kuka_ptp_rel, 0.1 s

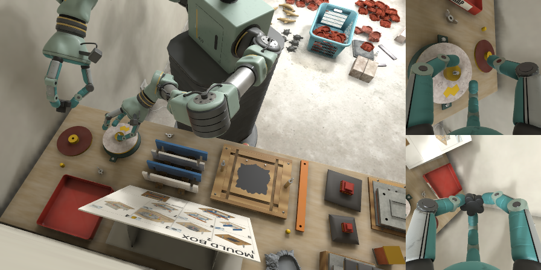R joints 123 3 -95 66 -100 63 -116, 639 145 383, 61 50 -62, 79 -34 51, 30, tips 0 -22 145, 21 12 145, -21 11 145. L joints 108 26 -121 128 56 -87 -42, 561 77 96, 81 -14 -57, 56 -9 82, 52, tips 0 34 146, 29 -17 147, -29 -17 147. Torso joints 245. Base. Camera 595 621 856, -31 -39 -86, -81 58 3

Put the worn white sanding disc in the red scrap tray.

R: PTP_REL {A1 -0.04, A2 -0.03, A3 0.00, A4 -0.08, A5 0.02, A6 0.00, A7 -0.06}
R: GRIP(15.5)
L: PTP_REL {A1 -0.03, A2 0.01, A3 0.01, A4 -0.05, A5 -0.02, A6 0.06, A7 -0.06}
L: GRIP(52.0)
